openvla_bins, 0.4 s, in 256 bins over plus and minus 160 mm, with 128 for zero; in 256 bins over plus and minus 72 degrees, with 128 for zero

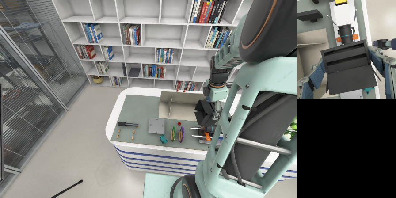R 347 57 621, 25 68 69, -2 71 -70, 93. Base. Camera 787, 0 -70 -72

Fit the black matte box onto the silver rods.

129 169 169 129 134 132 150 128 128 128
